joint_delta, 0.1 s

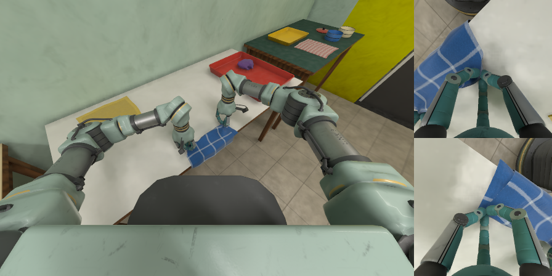R joints 78 14 -91 60 -127 96 68, 607 -93 22, 0 0 -100, -65 76 0, 3, tips 0 -2 147, 13 7 142, -9 9 148. L joints 62 27 -75 107 -155 122 155, 445 99 23, -1 0 -100, -53 85 0, 3, tips 0 0 147, 9 -9 147, -13 -8 142. Torso joints 332. Base. Head 0 54. Camera 100 1 587, 58 0 -82, 0 -100 0

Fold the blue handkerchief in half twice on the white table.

R499498501496499497501501t500510494i500500500m514488491 L499501500499499497498501t500490495i487511492m500500500 B500500500
